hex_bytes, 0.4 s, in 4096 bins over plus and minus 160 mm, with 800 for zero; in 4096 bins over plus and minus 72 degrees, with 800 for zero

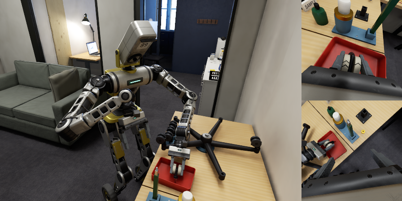R -43 506 630, 27 91 -32, -76 0 -65, 110. L 149 709 643, -19 64 -74, -97 0 24, 42. Base. Camera 767, 1 44 90, 100 -3 0

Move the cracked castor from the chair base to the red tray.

8008008008008008000007A37FF848801802807B43800800800
